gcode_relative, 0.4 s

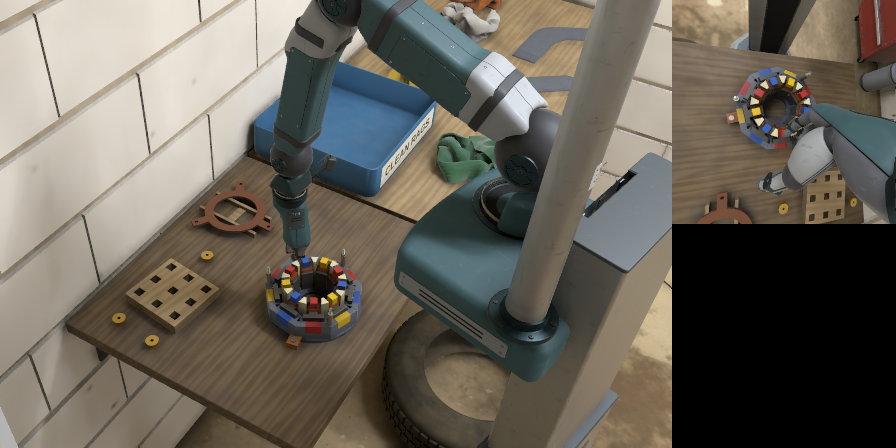R 496 46 144, 55 -29 -78, -67 40 -62, 48, tips 15 4 125, 15 92 125, 6 43 74. Base. Camera -300 812 1214, 48 -55 -68, -72 -70 5

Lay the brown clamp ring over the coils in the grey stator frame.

G91 G1 X51.4 Y-10.3 Z-0.2 A9.2 B-5.2 C-42.5 S23.2
M100 (thumb) -0.1 15.0 0.0
M100 (index) 0.1 -16.1 0.0
